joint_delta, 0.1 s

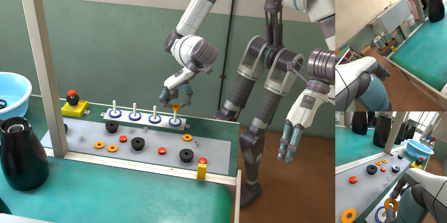R joints 37 20 -54 123 -10 -108 87, 527 6 90, 8 14 -99, 83 -55 -1, 16, tips 24 32 134, 26 82 135, 9 56 79. L joints 14 39 27 128 35 -96 21, 516 522 251, 0 0 -100, -94 -34 0, 119, tips 21 14 152, 30 -130 154, 6 -130 154. Torso joints 513. Base. Camera 1368 933 992, -53 -61 -59, -77 64 3

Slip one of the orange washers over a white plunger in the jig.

R495502499494496510503484t502516493i503483492m500499501 Lm500500500 B500500500
